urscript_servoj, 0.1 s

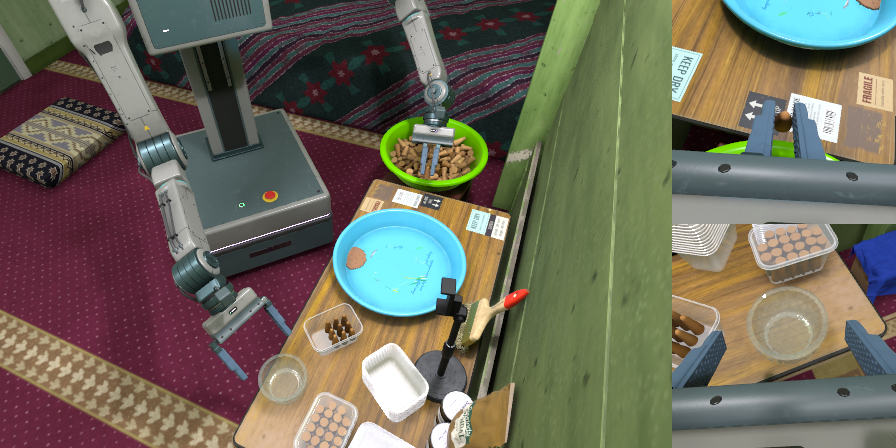R joints 22 -7 69 20 -47 145, 744 -100 102, 68 35 -64, 46 -89 0, 110. L joints -33 54 98 -80 27 -66, 397 460 86, 60 -43 -67, -57 -82 1, 16. Torso joints 419. Camera 1168 -71 927, -62 20 -76, 36 93 -5
servoj([0.3852, -0.1168, 1.2041, 0.3550, -0.8212, 2.5231]) # right
rq_move(0) # right
servoj([-0.5690, 0.9471, 1.7121, -1.3920, 0.4684, -1.1464]) # left
rq_move(219) # left
set_torso([0.419])

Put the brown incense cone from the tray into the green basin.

servoj([0.3853, -0.1169, 1.2040, 0.3539, -0.8210, 2.5238]) # right
servoj([-0.7412, 1.0753, 1.6430, -0.7468, 0.4375, -1.7579]) # left
rq_move(225) # left
